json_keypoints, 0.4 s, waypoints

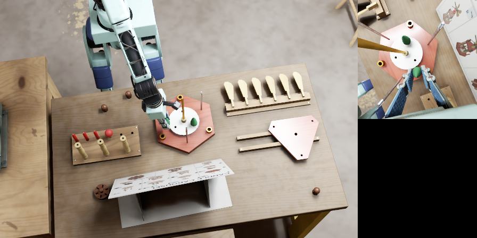R 515 139 94, 2 16 -99, 99 -14 0, 26. Base. Camera 1294 134 1747, -43 3 -90, 16 99 -4
{"arm": {"points": [511.9, 120.0, 212.4, 491.9, 142.7, 94.0, 537.3, 136.2, 94.0]}, "base": [0.0, 0.0, 0.000]}

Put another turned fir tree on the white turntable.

{"arm": {"points": [516.2, 150.3, 196.2, 505.7, 171.6, 78.1, 527.1, 171.3, 78.1]}}
